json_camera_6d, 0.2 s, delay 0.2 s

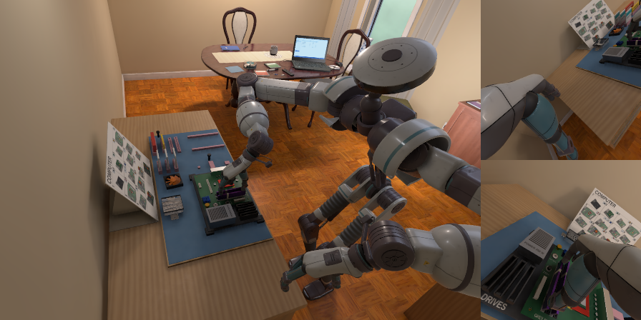R -36 133 1201, -9 78 62, -94 15 -32, 57, tips 21 5 154, 21 111 154, 9 54 93. L 196 339 744, -8 78 62, 100 7 4, 119, tips 22 14 152, 30 -130 154, 6 -130 154. Base. Camera 949, 9 -77 -63
{"right": {"position": [-0.036, 0.133, 1.201], "rotation": [0.342, 0.604, -0.720, -0.936, 0.149, -0.319], "gripper": 0.057, "thumb": [0.021, 0.005, 0.154], "index": [0.021, 0.111, 0.154], "middle": [0.009, 0.054, 0.093]}, "left": {"position": [0.196, 0.339, 0.744], "rotation": [0.008, -0.624, 0.781, 0.997, 0.068, 0.044], "gripper": 0.119, "thumb": [0.022, 0.014, 0.152], "index": [0.030, -0.130, 0.154], "middle": [0.006, -0.130, 0.154]}, "base": [0.000, 0.000, 0.000]}

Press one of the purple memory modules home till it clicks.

{"right": {"position": [-0.037, 0.143, 1.213], "rotation": [0.337, 0.614, -0.714, -0.938, 0.155, -0.310], "gripper": 0.057, "thumb": [0.020, 0.005, 0.152], "index": [0.021, 0.111, 0.155], "middle": [0.009, 0.054, 0.093]}, "left": {"position": [0.193, 0.340, 0.744], "rotation": [0.006, -0.624, 0.781, 0.997, 0.065, 0.044], "gripper": 0.119, "thumb": [0.022, 0.014, 0.152], "index": [0.030, -0.130, 0.154], "middle": [0.006, -0.130, 0.154]}, "base": [0.000, 0.000, 0.000]}
